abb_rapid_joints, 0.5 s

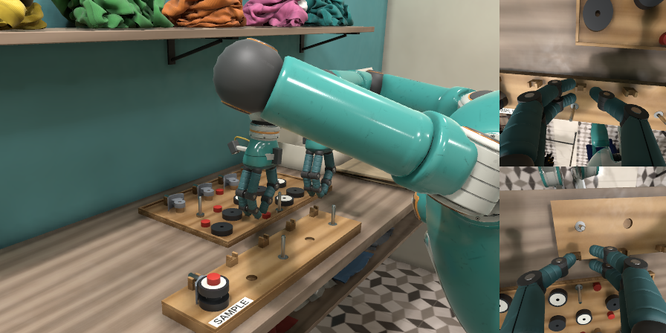R joints 113 56 -65 120 103 -89 9, 398 -51 99, -7 13 -99, 17 98 11, 18, tips 0 -18 146, 12 17 147, -12 16 146. L joints 138 62 -98 112 -73 80 -25, 467 123 101, 3 8 -100, -16 -98 -8, 18, tips 0 18 145, 12 -18 147, -12 -16 146. Torso joints 365. Base. Camera 61 909 468, 45 -84 -30, -88 -48 1
T_ROB_R: MoveAbsJ [112.7,56.3,-64.6,119.7,102.6,-88.9,9.2], vmax, fine, tool0;
T_ROB_R: g_MoveTo 17.7;
T_ROB_R: Set_thumb [0.0,-18.1,145.7];
T_ROB_R: Set_index [11.5,17.2,146.5];
T_ROB_R: Set_middle [-11.5,16.2,146.3];
T_ROB_L: MoveAbsJ [137.6,61.9,-98.5,112.1,-73.2,79.5,-25.0], vmax, fine, tool0;
T_ROB_L: g_MoveTo 18.3;
T_ROB_L: Set_thumb [0.0,18.3,145.4];
T_ROB_L: Set_index [11.5,-17.8,146.7];
T_ROB_L: Set_middle [-11.5,-16.4,146.4];
Set_torso [365.4];
Set_base [0.0,0.0,0.0];

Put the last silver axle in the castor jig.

T_ROB_R: MoveAbsJ [113.2,56.2,-66.8,106.0,101.3,-90.7,-4.4], vmax, fine, tool0;
T_ROB_R: g_MoveTo 18.0;
T_ROB_R: Set_thumb [0.0,-18.7,145.1];
T_ROB_R: Set_index [11.5,17.4,146.5];
T_ROB_R: Set_middle [-11.5,16.8,146.5];
T_ROB_L: MoveAbsJ [134.0,46.3,-97.9,81.2,-72.7,81.9,-39.7], vmax, fine, tool0;
T_ROB_L: g_MoveTo 18.4;
T_ROB_L: Set_thumb [0.0,18.0,145.1];
T_ROB_L: Set_index [11.5,-18.2,147.1];
T_ROB_L: Set_middle [-11.5,-16.9,146.5];
Set_base [-0.1,0.0,0.0];
